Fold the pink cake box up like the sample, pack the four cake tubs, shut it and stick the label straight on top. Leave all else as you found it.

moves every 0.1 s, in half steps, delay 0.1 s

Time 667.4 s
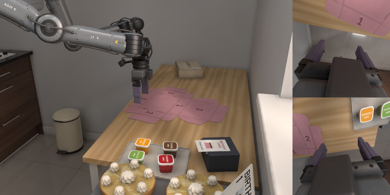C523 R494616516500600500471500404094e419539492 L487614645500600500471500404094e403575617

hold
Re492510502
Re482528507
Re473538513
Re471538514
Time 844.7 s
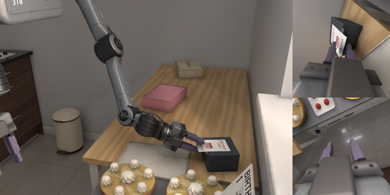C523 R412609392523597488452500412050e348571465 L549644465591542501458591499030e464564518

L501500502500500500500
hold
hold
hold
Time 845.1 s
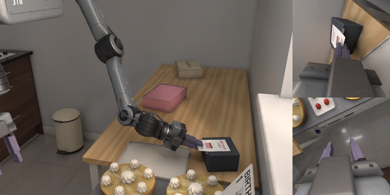C523 R412609392523597488452500412050e348571465 L549643465591541501459591499003e464564519

L493514500
L487500498
L478484499
L471470499
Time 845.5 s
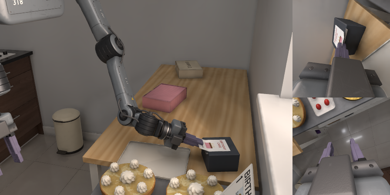C523 R412609391523597488452500412050e348572465 L550641465592540501460592500000e465565521

L479464501
L479458501
L469456500e521496530
L462454500
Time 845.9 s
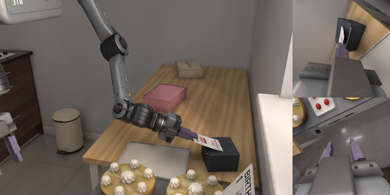C523 R412609391523597488452500412050e348571465 L544633465591542501458591500000e468566530

L464456499
L477474500
hold
hold
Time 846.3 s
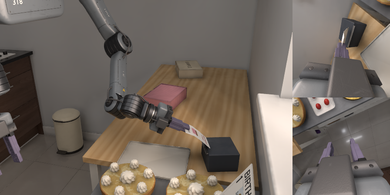C523 R412609392523597488452500412050e348571465 L536625465590543501457590500000e471565534

hold
B500501501
B500507506
B501518516
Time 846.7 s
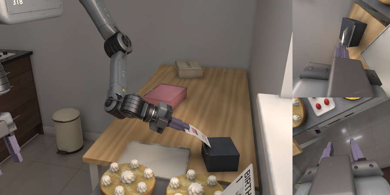C523 R412609392523597488452500412050e349571466 L537625466591542501458591499000e471565534

B501530527
B501540537
B500549545
B500556552
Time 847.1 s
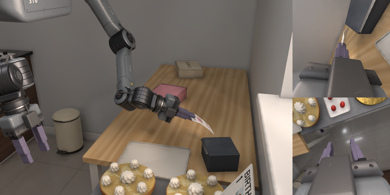C523 R429609407524597490461500408050e357571473 L546625492590542510458591495000e474565550

B500561556
B500564559
B500564560
B500563559
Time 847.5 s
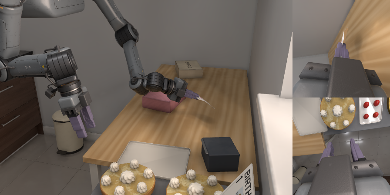C523 R457609439525597494477500403050e374571491 L558625543587542525459591488000e477565587

B500559555
B500553549
B500546542
B500537534
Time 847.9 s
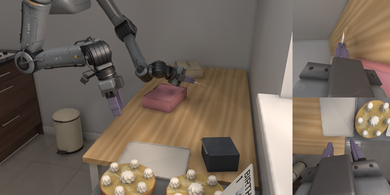C523 R477609474526597499493500400050e388571511 L560625593582542539462591482000e472565624

B500526525
B500514514
hold
hold
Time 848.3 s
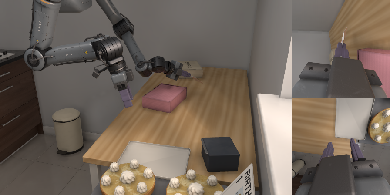C523 R484609488526597500500500400050e392571522 L558625613579542544463591480000e468565641

hold
hold
hold
hold
